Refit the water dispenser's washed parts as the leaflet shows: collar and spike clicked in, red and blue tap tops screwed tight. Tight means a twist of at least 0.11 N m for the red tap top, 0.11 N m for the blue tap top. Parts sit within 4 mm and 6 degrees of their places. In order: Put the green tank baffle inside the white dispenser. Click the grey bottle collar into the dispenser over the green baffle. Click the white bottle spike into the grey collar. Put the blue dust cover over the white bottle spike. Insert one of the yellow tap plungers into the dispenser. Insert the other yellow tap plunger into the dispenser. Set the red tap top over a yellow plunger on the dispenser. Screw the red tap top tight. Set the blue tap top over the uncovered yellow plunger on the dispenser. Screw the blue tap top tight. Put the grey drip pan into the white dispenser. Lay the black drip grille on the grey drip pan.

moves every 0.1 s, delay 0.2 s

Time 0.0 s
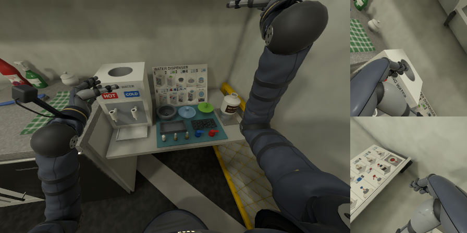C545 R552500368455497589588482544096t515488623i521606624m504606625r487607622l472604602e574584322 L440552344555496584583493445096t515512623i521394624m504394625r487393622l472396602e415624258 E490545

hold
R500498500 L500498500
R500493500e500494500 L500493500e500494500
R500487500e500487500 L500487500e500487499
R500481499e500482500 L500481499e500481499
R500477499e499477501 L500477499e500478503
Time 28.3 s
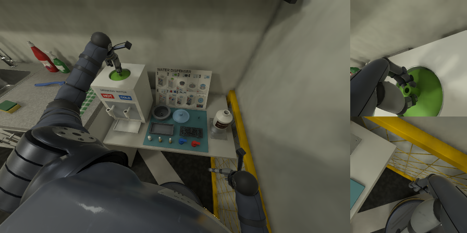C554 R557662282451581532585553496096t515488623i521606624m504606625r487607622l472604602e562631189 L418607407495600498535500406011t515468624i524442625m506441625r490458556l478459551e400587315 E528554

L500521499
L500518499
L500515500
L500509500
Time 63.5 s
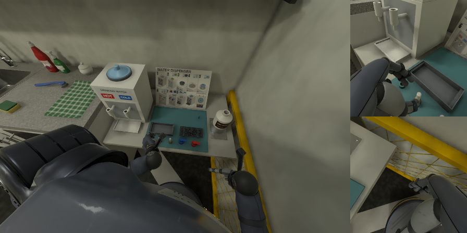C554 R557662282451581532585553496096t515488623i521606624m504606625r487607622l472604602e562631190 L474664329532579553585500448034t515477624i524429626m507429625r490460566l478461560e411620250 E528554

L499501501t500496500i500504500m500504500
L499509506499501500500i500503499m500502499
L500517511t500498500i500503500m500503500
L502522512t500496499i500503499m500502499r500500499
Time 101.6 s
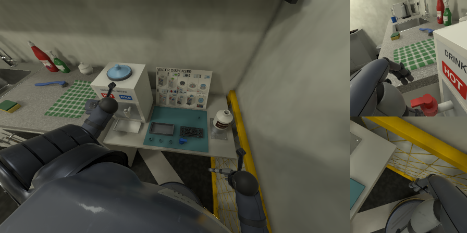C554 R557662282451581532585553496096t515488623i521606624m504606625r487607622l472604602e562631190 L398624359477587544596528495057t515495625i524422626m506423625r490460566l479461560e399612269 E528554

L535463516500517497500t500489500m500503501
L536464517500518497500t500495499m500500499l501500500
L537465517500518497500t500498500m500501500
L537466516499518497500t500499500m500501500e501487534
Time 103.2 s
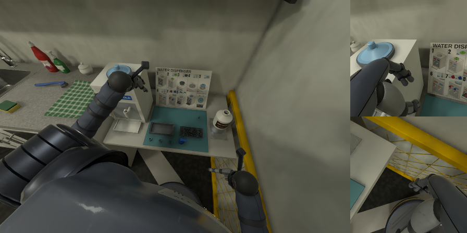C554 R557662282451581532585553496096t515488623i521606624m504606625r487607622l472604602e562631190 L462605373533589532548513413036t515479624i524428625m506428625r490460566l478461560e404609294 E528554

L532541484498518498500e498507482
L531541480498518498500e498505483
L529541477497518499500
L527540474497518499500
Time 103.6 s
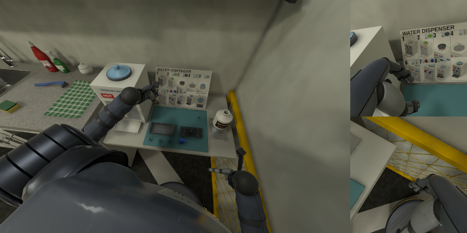C554 R557662282451581532585553496096t515488623i521606624m504606625r487607622l472604602e562631190 L477622367542589519523509403036t515479624i524428625m506428625r490460566l478461560e403612287 E528554

L526539471498518499500
L524538469497518499500
L523537468497518499500
L523536467497517500500
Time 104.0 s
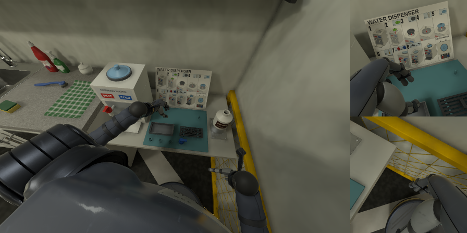C554 R557662282451581532585553496096t515488623i521606624m504606625r487607622l472604602e562631190 L491641354546589501493505400036t515479624i524428625m506428625r490460566l478461560e402613281 E528554

L523536467498517500500
L522536469498516500500
L518534478498511500500
L513529487499506500500
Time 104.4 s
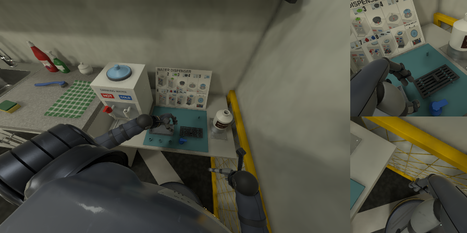C554 R557662282451581532585553496096t515488623i521606624m504606625r487607622l472604602e562631190 L501657340544588486467501406036t515479624i524428625m506428625r490460566l478461560e403614281 E528554

L507517494
hold
L500500500
hold
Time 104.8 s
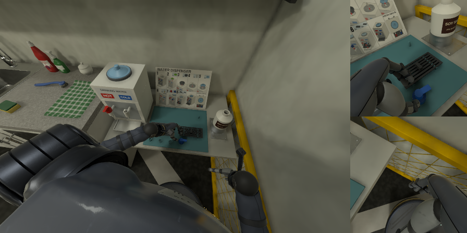C554 R557662282451581532585553496096t515488623i521606624m504606625r487607622l472604602e562631190 L506667334543588481459500409036t515479624i524428625m506428625r490460566l478461560e406617280 E528554

L500501500
L503509502
L507519504
L509524503
L509525500
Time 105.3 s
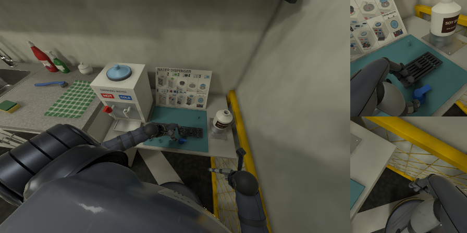C554 R557662282451581532585553496096t515488623i521606624m504606625r487607622l472604602e562631190 L507670335543588481460500409036t515479624i524428625m506428625r490460566l478461560e409619280 E528554

L507521499
L505515498
L503507498
hold
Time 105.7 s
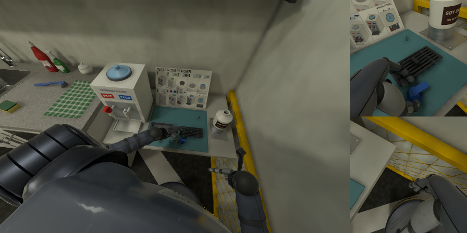C554 R557662282451581532585553496096t515488623i521606624m504606625r487607622l472604602e562631190 L510680335543588481460500409036t515479624i524428625m506428625r490460566l478461560e414622279 E528554

hold
hold
Lt500491500i500508500m500508500
Lt500488500i500512500m500512500
Lt500488500i500512500m500512500
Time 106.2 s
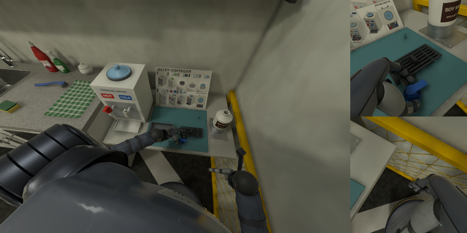C554 R557662282451581532585553496096t515488623i521606624m504606625r487607622l472604602e562631190 L511681335543588481460500409033t515477624i524429626m506429625r490460566l478461560e414622279 E528554

Lt500499499i500501499m500500499
Lt500496498i499499499m500501498r500500499l501500499
Lt501493497i499500499m500502498r500500497l501500497
L500500501500504500500i499502499
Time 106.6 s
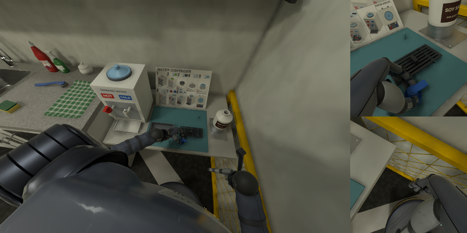C554 R557662282451581532585553496096t515488623i521606624m504606625r487607622l472604602e562631190 L511681335543588481460500408019t515470624i524436625m506436625r490460566l479461559e414622279 E528554

L501499501500513500500i500505499m500503499r500500497l501500497
L502499502500521500500t500496499r500500497l501499497
L501499502500526500500
L499499503499528500500t500495499r500500497l500500498
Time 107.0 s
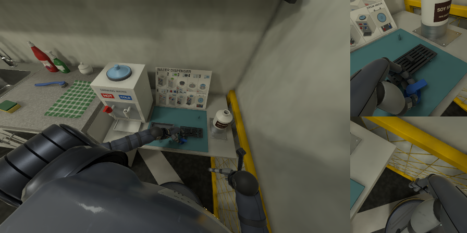C554 R557662282451581532585553497096t515488623i521606624m504606625r487607622l472604602e562631190 L512681335539588474444500417016t515468623i524437625m507437624r490460562l479461556e411617290 E528554

L499499504499527500500r500499497l500500498
L500498504500527500500t501494499l500500498
L502498502500529500500
L504499501500532499500i499504499m499503499r500499498l500499499
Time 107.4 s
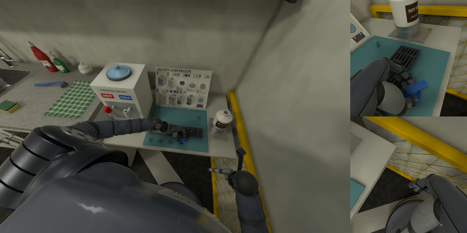C554 R557662282451581532585553496096t515488623i521606624m504606625r487607622l472604602e562631189 L511680335525588461416500446016t515469624i524437625m507437624r490459558l479460553e413605311 E528554

L504499500500533499500
L504499501500533499500
L503500501500533500500r500499499l500499499
L503501500500533500500
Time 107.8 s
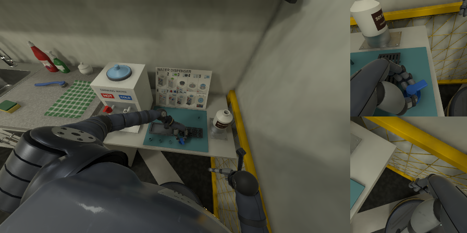C554 R557662282451581532585553496096t515488623i521606624m504606625r487607622l472604602e562631190 L512680335505588453400501491016t515469624i523437625m506438624r490459557l478459552e425607317 E528554

L502501499500529500500
L502501500500522500500
L501501500500513501500
L500500500
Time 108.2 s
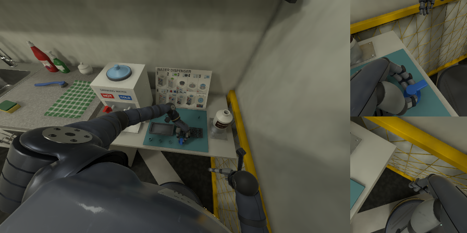C554 R557662282451581532585553496096t515488623i521606624m504606625r487607622l472604602e562631190 L512681335486588455405501532016t515469624i523437625m506438624r490458556l478458551e441608323 E528554

hold
hold
Lt501495499r500499500
L500499500t501498500i500502500m500501500
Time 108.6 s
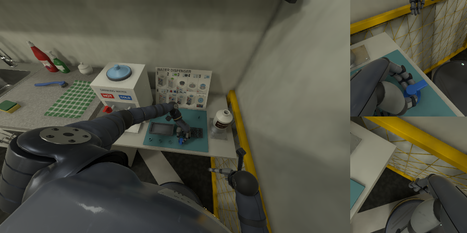C554 R557662282451581532585553496096t515488623i521606624m504606625r487607622l472604602e562631190 L512681335483588456407501536016t515469624i523437625m506438624r490458556l478458551e443607324 E528554

Lt500501500i500499500m500499500r500501500
L500497499t500502500i500498500m500498500r500501500
L500489499500494500500t500503500i500497500m500496500
L499483499500486500500t500504500i500496500m500496500
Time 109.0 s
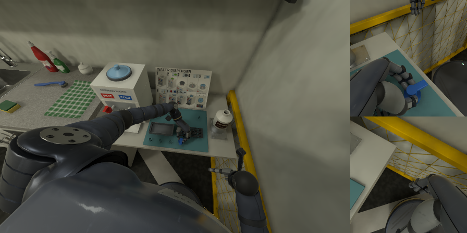C554 R557662282451581532585553496096t515488623i521606624m504606625r487607622l472604602e562631190 L512680335483588456407500536019t515470624i524436625m506437624r490458556l478458551e442607324 E528554

L498485499500476500500t500506500i500493500m500493500r500500503l500501503e460494493
L498490497500468500500t500506500m500494501r500501504
L498493496500464500500i500496500r500503504l501502506
L499494496500463500500r500501506
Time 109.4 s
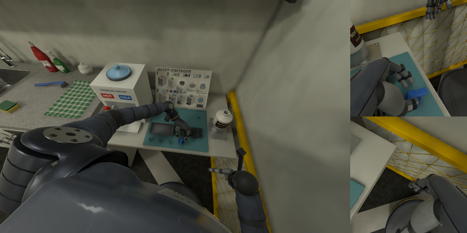C554 R557662282451581532585553496096t515488623i521606624m504606625r487607622l472604602e562631190 L512674335495588453401500511030t515475624i524431625m506431624r490458558l478459552e432606322 E528554

L499495497500464500500l500500503
L499495496500466500500l500500502
L499494495500468500500m500499500r500500502l500500502e476501477
L500494494499470499500e483516465
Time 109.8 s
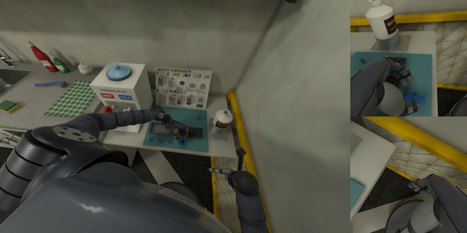C554 R557662282451581532585553497096t515488623i521606624m504606625r487607622l472604602e562631190 L512672333521589459412499453035t515478624i524428625m506428625r490460564l478460558e412602314 E528554

L500495495499469499500e490526454
L499495495500467500500e497533444
L498495496500465501500e507538434
L498495496500463501500
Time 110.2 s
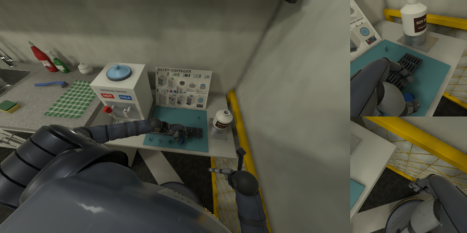C554 R557662282451581532585553496096t515488623i521606624m504606625r487607622l472604602e562631190 L513669331539588472442500418036t515478624i524428625m506428625r491460566l478461559e407611295 E528554

L497496495500462501500
L497496494500462501500
L497497494500462501500
L497497493499462502500e550514447
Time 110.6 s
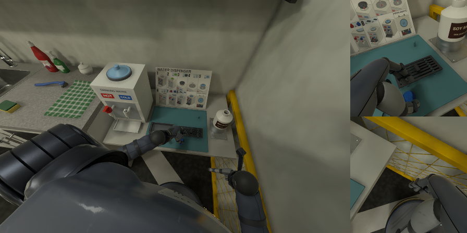C554 R557662282451581532585553496096t515488623i521606624m504606625r487607622l472604602e562631190 L512666330548588497493500400036t515478624i524428625m506428625r491460566l478461559e419626263 E528554

L498497493499463502500e542508471
L500497494499463501500e537507488
L501498494499463501500e537508499
L502500494499463501500e537508509
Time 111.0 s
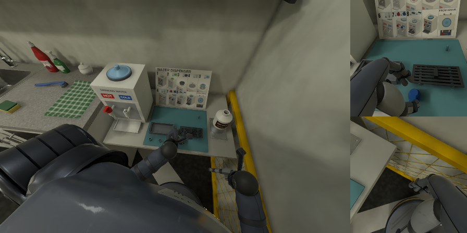C554 R557662282451581532585553496096t515488623i521606624m504606625r487607622l472604602e562631190 L510664329542588522547499412036t515478624i524428625m506428625r491460566l478461559e437631248 E528554

L503503496499465501500e536507516
L504509499499472501500e530505518
L504513501499482501500e521503516
L503509501499491501500e511501509
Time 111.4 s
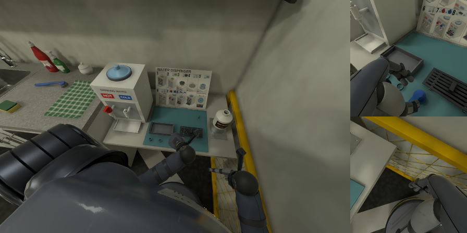C554 R557662282451581532585553496096t515488623i521606624m504606625r487607622l472604602e562631190 L510665328527588539583499444036t515478624i524428625m506428625r491460566l478461559e450633253 E528554

L501503500
hold
hold
L498510505500501500500
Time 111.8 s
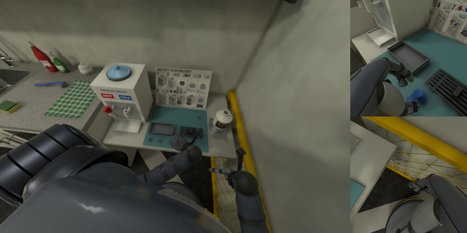C554 R557662282451581532585553496096t515488623i521606624m504606625r487607622l472604602e562631190 L511667329523588541587500451036t515478624i524428625m506428625r491460566l478461559e454634256 E528554

L497520509500502500500
L498524510500502500500e492501513
L501524509500502499500e492501520
L502520507e495501518
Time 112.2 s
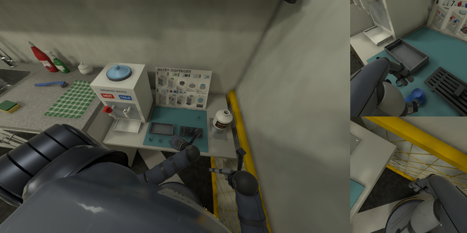C554 R557662282451581532585553496096t515488623i521606624m504606625r487607622l472604602e562631190 L510674331524588540586500449036t515478624i524428625m506428625r491460566l478461559e452634258 E528554

L502515504e498500513
L501507502e500500507
L500502501e500500503
L500500500
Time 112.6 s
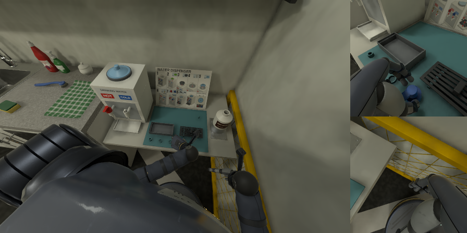C554 R557662282451581532585553496096t515488623i521606624m504606625r487607622l472604602e562631190 L511681334525588540586499449036t515478624i524428625m506428625r491460566l478461559e450634264 E528554

hold
Lt500496500i500504500m500504500
Lt500488500i500512500m500512500
Li500512500m501512500
Lt500489500i500511500m500511500
